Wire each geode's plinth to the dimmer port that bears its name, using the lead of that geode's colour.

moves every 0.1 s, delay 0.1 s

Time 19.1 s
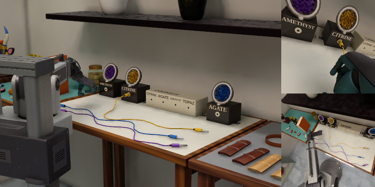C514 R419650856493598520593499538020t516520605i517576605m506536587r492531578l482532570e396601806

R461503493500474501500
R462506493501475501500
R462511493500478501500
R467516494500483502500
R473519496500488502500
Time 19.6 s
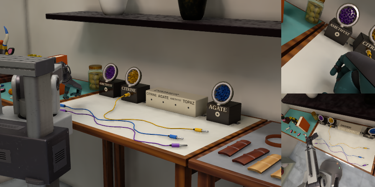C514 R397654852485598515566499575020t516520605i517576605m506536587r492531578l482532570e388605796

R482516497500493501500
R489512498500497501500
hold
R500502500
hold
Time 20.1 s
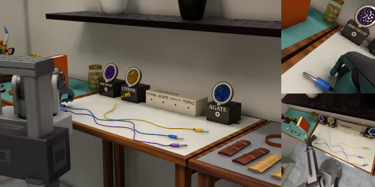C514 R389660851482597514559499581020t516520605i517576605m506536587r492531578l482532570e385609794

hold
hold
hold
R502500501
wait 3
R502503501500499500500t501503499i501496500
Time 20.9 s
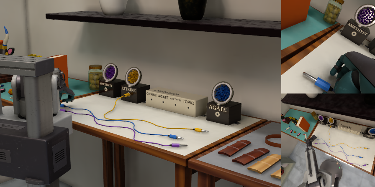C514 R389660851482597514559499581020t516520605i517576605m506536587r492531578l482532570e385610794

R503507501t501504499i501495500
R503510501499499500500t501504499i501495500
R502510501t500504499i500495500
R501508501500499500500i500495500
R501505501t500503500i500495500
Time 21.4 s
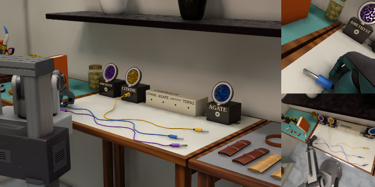C514 R390665851482598513558500582011t517526604i517568605m506536587r492531578l482532570e386613795

R501502500i501495499
Rt501503500i501495499
Rt501503500i501495499
Rt500504500i500495499
Rt500504500i501495499
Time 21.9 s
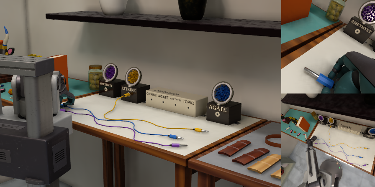C514 R390665851482598513557500582003t518530604i519561604m506536587r492531578l482532570e386614795

Rt500501500i500499500
Rt500502498i500498498m500500499l501500499
R502500501t500505497i501495497m500498496r500499496l501499497
R504495501500501500500t501507496i502492496l502499496
R507488500500503500500m500498496r500499496l502499496
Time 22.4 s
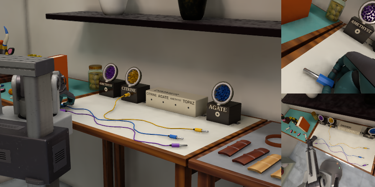C514 R390664851482598513558500582000t518533604i519560604m507535584r492531575l482531568e386613795

R513479500500505500500t500507497i501491495m500498496r500499496l502500496
R519472499500507501500m500498496r500499496l501499496
R528473497500510500500m500499496r500499496l501499496
R536478494500513500500m500499496r500499496l501499496
R542486490500516500500m500499496r500499496l501500497
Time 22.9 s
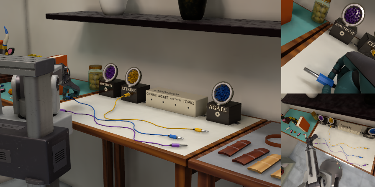C514 R402651850484597516571500571000t518534604i519560604m507533578r492529570l484530561e393602794

R546494487500518500500m500499496r500499496
R549498486500519499500m500499496r500499496l500501499
R550500486500519499500
R550500484500519499500m500500497r500500497l500501499
R550500482499519499500
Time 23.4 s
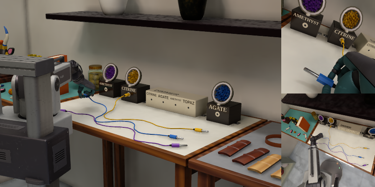C514 R429649841490597521591500542000t518534604i519560604m507531572r492528566l483530558e405601791

R550500482499519500500
R549500482500520500500m500501498r499500497l501500499
R549501481500520499500
R549501481499519499500
R548500481499519499500
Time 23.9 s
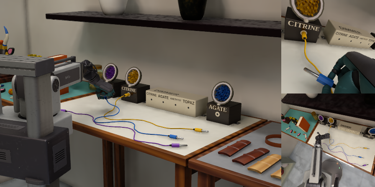C514 R456649831498597523600501507000t518534604i519560604m507532570r492528564l483531556e421601790

R548500480500520499500
R547501480500520499500
R547501481499519499500
R547500482499519500500
R547500482499520500500
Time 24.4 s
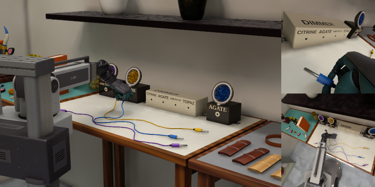C514 R482649819506597522596501470000t518534604i519560604m507532569r492528564l483531556e439601791

R547501483499519499500
R547502485500519499500
R545505489500518499500
R541507495499516499500
R534510503499513500500
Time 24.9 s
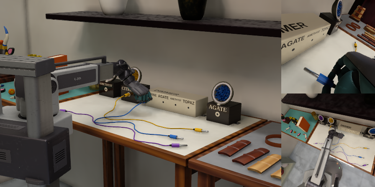C514 R506651811513597518580500440000t518534604i519560604m507532569r492528564l483531556e460602796

R527513510500509500500
R518512512500505499500
R510508509500503499500
R505504505
hold
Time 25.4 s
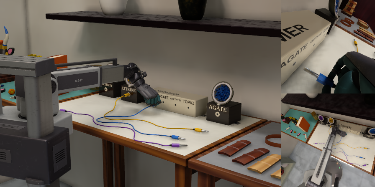C514 R516656816516597517573500432000t518534604i519560604m507532569r492528564l483531556e470607804

hold
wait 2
R500500501
R499500501
hold
hold
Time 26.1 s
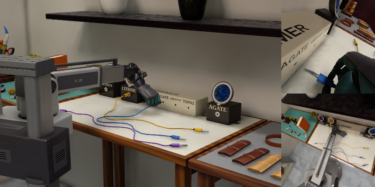C514 R515656816516597517573500432000t518534604i519560604m507532569r492528564l483531556e469607804

hold
R502500502
R504501504499501501500
R507501507
R508501509
R508500509
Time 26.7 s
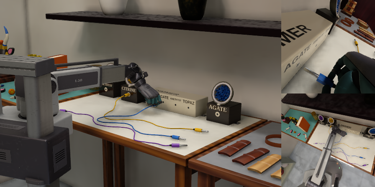C514 R517656818515598516573500431000t518534604i519560604m507532569r492528564l483531556e472607807

R507500507
R505500505
R504500504
hold
hold
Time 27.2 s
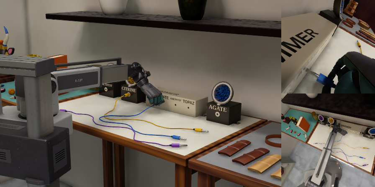C514 R520656821515598516573500431000t518534604i519560604m507532569r492528564l483531556e475607810

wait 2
Rt500512492i503485490m500500502r500501500l500500503
R501500501t502520486i505478483m500500503
R501500502t503523484i506477481m500500501r500501499l501500502
R502500502t502524484i505476480l501500500
R503500503m500500499
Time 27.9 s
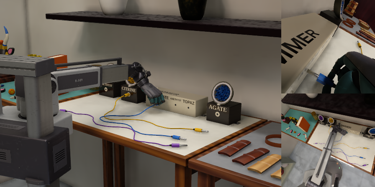C514 R520656821515598516573500431000t518534604i519559604m507532571r492529565l483531558e475607810

R504500504m500500499
R505501506
R506501507
R507501508
R507500509
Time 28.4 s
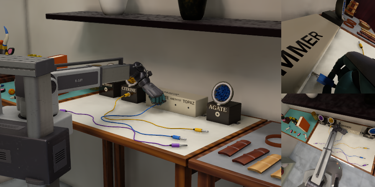C514 R523656824515598516572500431000t517535604i519559604m507532570r492529564l483531557e477607813

R508501510
R509501510
R508501509
R507501508
hold
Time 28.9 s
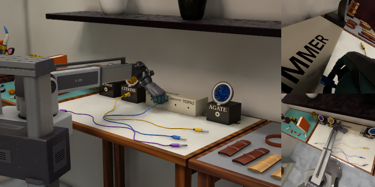C514 R525656826515598516572500431000t516535604i519559604m507532570r492529564l483531557e480607816

hold
R504501504t504519489i504481486
R503501503t501507496i501493496r500500499
R502501502t499500500i500501500r501500500
R501501501t500499500r499500500
